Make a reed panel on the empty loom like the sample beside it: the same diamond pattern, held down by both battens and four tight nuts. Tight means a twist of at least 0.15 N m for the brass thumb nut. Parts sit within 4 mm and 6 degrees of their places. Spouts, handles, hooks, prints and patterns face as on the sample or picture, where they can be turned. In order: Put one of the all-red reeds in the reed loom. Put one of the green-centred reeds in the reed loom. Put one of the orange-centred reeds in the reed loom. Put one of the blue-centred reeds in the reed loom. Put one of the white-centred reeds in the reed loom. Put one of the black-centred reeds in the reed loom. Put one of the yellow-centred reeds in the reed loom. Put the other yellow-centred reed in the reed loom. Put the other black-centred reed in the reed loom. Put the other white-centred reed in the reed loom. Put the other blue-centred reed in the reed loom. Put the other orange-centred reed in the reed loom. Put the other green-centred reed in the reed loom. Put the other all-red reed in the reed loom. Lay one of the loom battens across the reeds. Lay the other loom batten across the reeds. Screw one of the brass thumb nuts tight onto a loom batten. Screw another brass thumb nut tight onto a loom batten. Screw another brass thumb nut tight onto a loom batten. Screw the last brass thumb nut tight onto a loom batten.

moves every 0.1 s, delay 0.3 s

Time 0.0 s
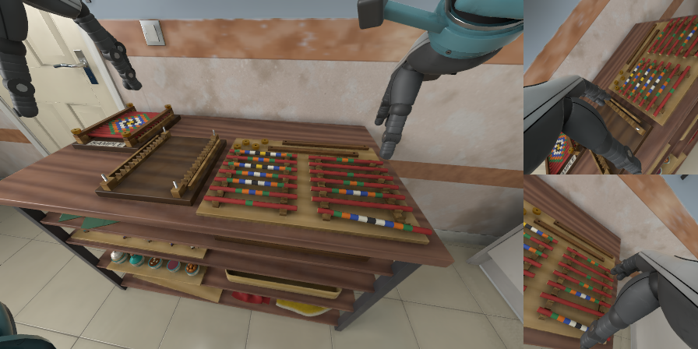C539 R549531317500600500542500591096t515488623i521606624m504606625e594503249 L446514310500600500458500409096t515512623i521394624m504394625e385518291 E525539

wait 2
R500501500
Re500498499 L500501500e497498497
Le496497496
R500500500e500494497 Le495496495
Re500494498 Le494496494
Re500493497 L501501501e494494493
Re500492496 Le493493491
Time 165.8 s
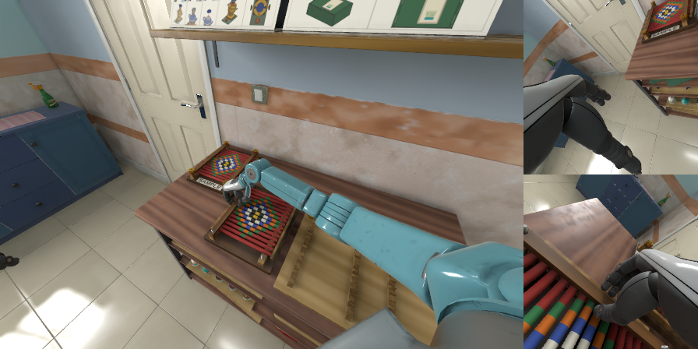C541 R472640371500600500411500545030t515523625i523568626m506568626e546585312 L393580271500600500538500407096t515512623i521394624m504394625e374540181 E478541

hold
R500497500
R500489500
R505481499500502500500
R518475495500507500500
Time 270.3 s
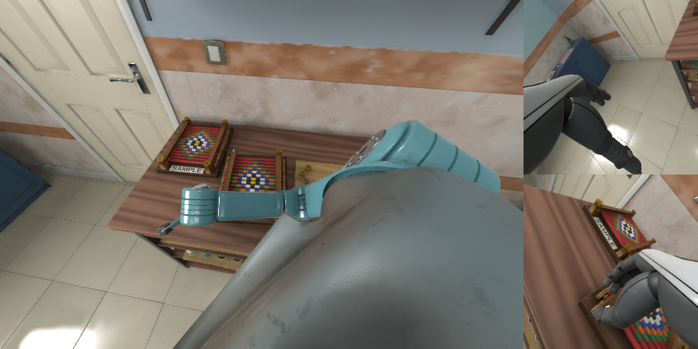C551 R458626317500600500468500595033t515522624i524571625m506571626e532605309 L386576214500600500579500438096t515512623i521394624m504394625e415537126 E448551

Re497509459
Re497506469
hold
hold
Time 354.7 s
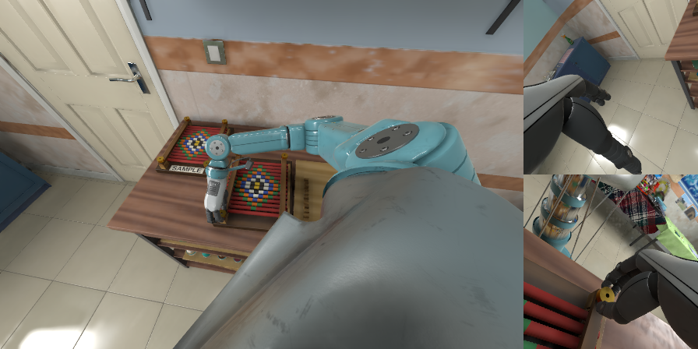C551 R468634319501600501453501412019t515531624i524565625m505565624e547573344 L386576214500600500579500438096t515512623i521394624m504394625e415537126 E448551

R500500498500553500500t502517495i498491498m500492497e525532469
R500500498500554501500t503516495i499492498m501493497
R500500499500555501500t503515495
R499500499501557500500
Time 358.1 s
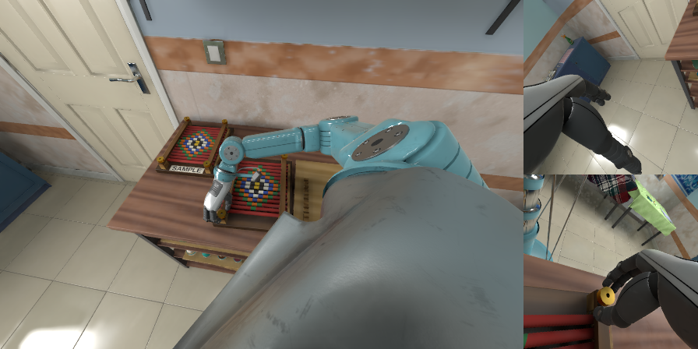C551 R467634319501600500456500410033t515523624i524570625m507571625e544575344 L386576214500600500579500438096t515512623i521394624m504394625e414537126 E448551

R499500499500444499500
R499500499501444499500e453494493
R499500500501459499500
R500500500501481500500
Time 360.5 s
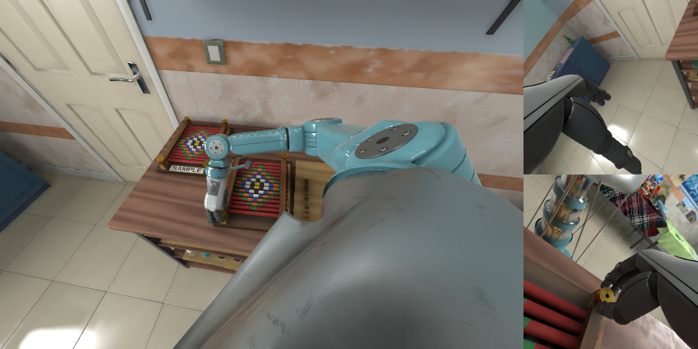C551 R468634318501600500462500408018t515531624i525564625m506565625e543574344 L386576214500600500579500438096t515512623i521394624m504394625e415537126 E448551

R501499500500535501500
R501499499500535500500
R500499499500535500500
R500499499501536500500
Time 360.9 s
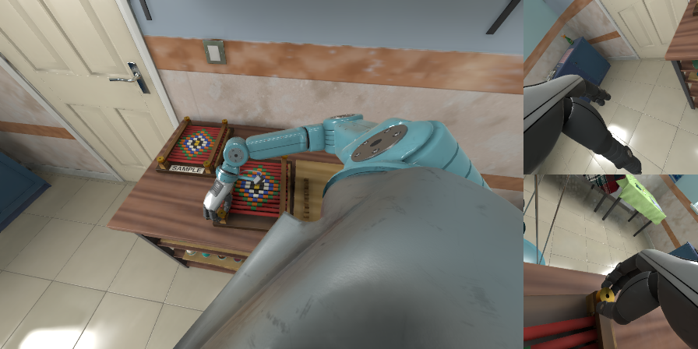C551 R468634318501600500421500438018t515531624i524565625m506565625e554572343 L386576214500600500579500438096t515512623i521394624m504394625e415537126 E448551

R500499499501536500500
R500499499500535500500
R500499499500535501500
R500499499501536500500
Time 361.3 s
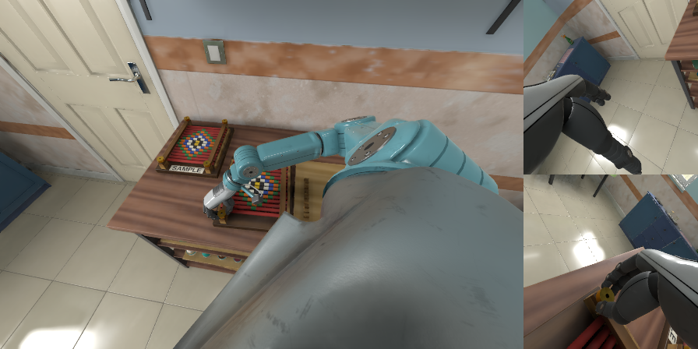C551 R468634318501600500401501484019t515531624i524565625m506564625e560575340 L386576214500600500579500438096t515512623i521394624m504394625e415537126 E448551

R500499499501537500500
R500499499501536500500
R499499500501536500500
R499499500501536500500
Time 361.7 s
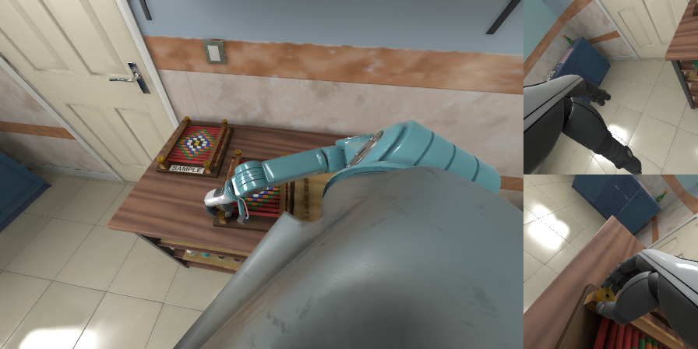C551 R468634318501600499406501534019t514531624i524565625m506565625e561585332 L386576214500600500579500438096t515512623i521394624m504394625e415537126 E448551

R500499500501536500500
R500499500500533499500
R500499500500525499500t512534484m498480491
R500499500500517499500
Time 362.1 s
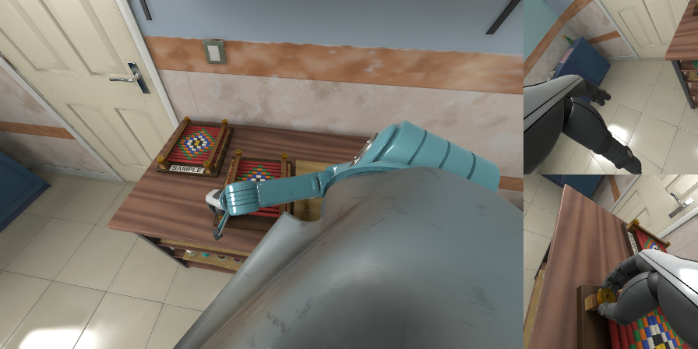C551 R468634318500600500435500576018t509531623i524564625m507565625e553598320 L386576214500600500579500438096t515512623i521394624m504394625e415537126 E448551

R500499500500513500500t516534484
R500499500500512500500
R500500500500496500500
Rt517534484m500483492
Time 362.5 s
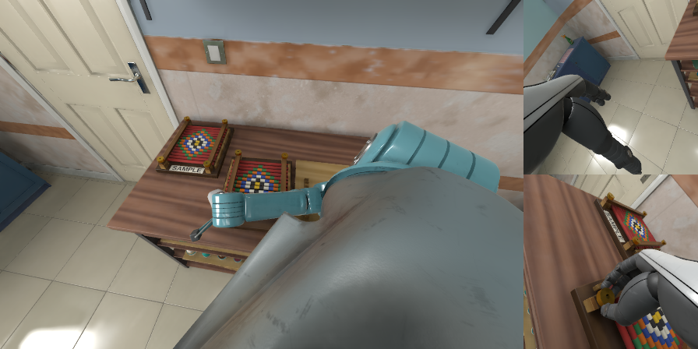C551 R468634318500600499459501591017t507532623i524563624m505564624e547603313 L386576214500600500579500438096t515512623i521394624m504394625e415537126 E448551

hold
hold
Rt516535483i496482493
Rt509519494i498491497m501492497
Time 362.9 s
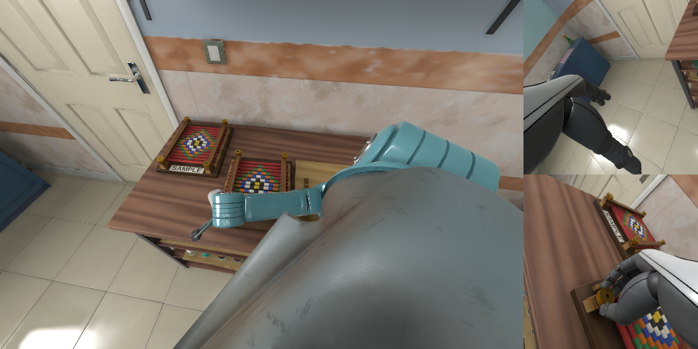C551 R467634318500600500455500589017t509531623i524564625m504563624e548603313 L386576214500600500579500438096t515512623i521394624m504394625e414537126 E448551

R500500500500500500500t500501500i501500500m500499500
Rt500499500i501501500m500501500
Rt500499500i500502500m499501500
R500500499500500499500t501499500i499502500m500502500
Rt501498500i500503500m500502500
Rt504493500i500507500m501506500
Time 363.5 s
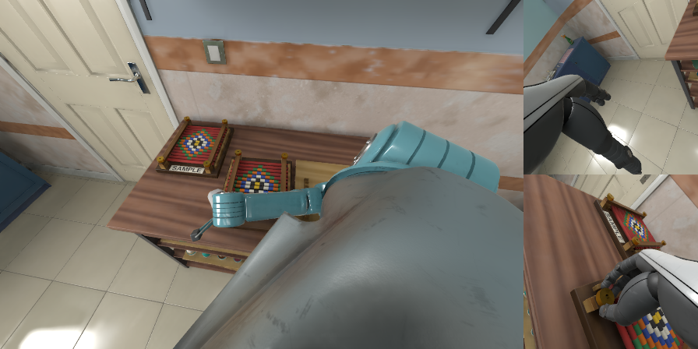C551 R468634318500600500455500589021t508529623i525565625m504565625e548603314 L386576214500600500579500438096t515512623i521394624m504394625e415537126 E448551

Rt505494501m501506500
Rt505496500i499503500m502504500
Rt503497500i499502500m501503500
Rt502492500i499507500m501507500
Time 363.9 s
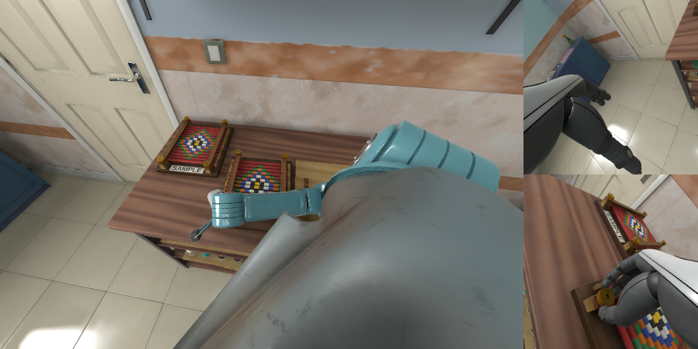C551 R468634318501600500455501589029t510525623i525570625m505569625e548603314 L386576214500600500579500438096t515512623i521394624m504394625e415537126 E448551

Rt501491501i500508501m500508501
Rm500507500
Rm500503500
Rt501499500
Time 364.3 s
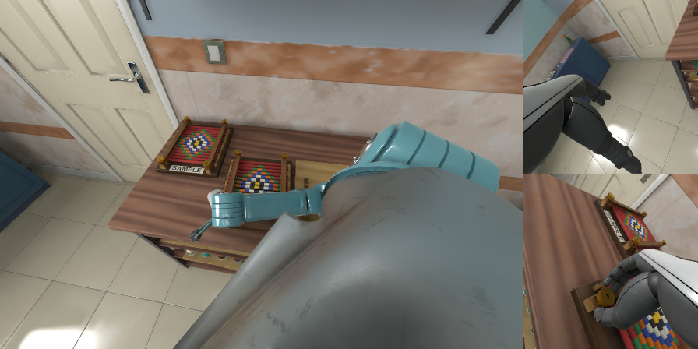C551 R468634318501600500455501589042t514519624i524576625m506575625e548603314 L386576214500600500579500438096t515512623i521394624m504394625e415537126 E448551

R500498500
R500492500
R500484500
R500474501501502501500
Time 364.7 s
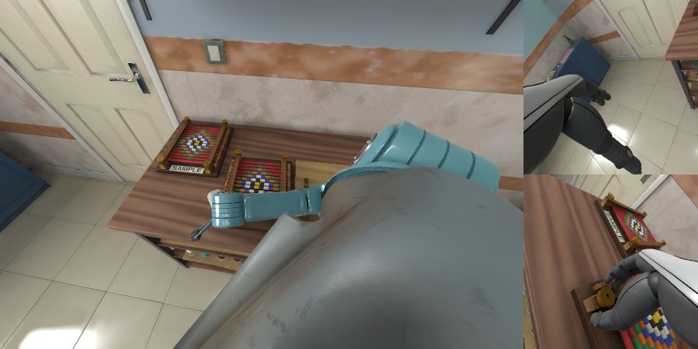C551 R468634318501600500455501589051t515514625i524580626m506580625e548603314 L386576214500600500579500438096t515512623i521394624m504394625e415537126 E448551

R499467501502505501500
R497470501503508502500
R493476500504509503500e477517466
R496482502505511502500e478524439
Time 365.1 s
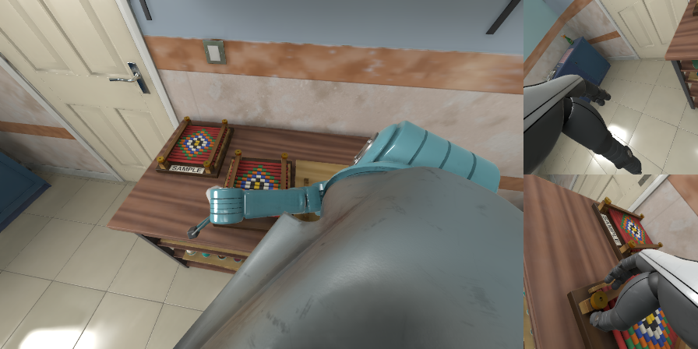C551 R468626318500600501456499590051t515514624i524580626m506580625e544603314 L386576214500600500579500438096t515512623i521394624m504394625e415537126 E448551

R498483503505513500500e475519440
R495480506507515500500e467509451
R490478508508516501500e463503460
R490482506506514501500e469499473
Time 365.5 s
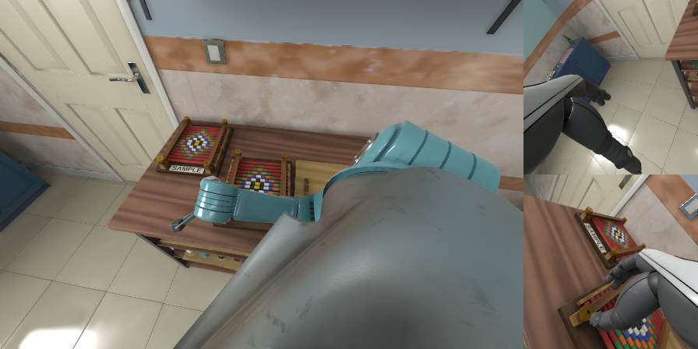C551 R466616319497600506470493595051t515514624i524580626m506580625e534610296 L386576214500600500579500438096t515512623i521394624m504394625e415537126 E448551

R493488504504509501500e480497486
R497495503503504500500e491499494
Re498500498
hold
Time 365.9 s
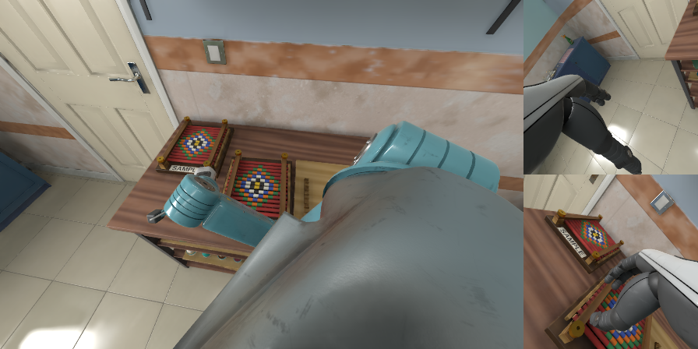C551 R462608321498599515490485598051t515514624i524580626m506580625e521610284 L386576214500600500579500438096t515512623i521394624m504394625e415537127 E448551

hold
hold
hold
hold
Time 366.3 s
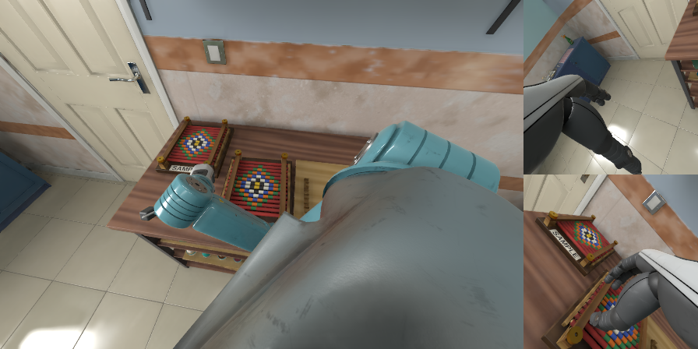C551 R462607322499599517492483598051t515514624i524580626m506580625e521610284 L386576214500600500579500438096t515512623i521394624m504394625e415537126 E448551

hold
hold
hold
hold
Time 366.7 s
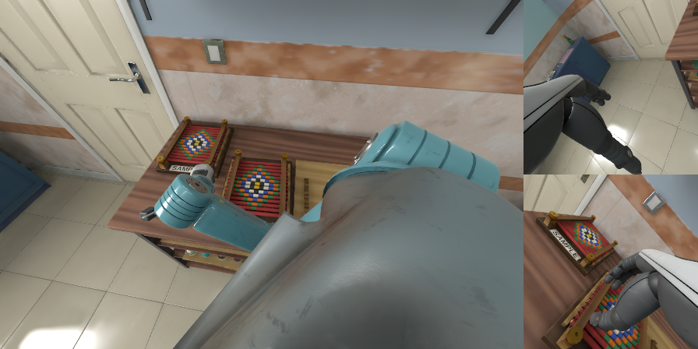C551 R462607322499599517491483598051t515514624i524580626m506580625e521610284 L386576214500600500579500438096t515512623i521394624m504394625e415537126 E448551

hold
hold
hold
hold
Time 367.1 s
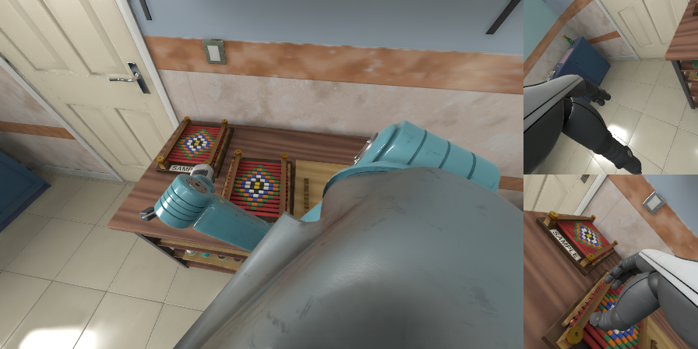C551 R462607322499599517491483598051t515514624i524580626m506580625e521610284 L386576214500600500579500438096t515512623i521394624m504394625e415537126 E448551

done
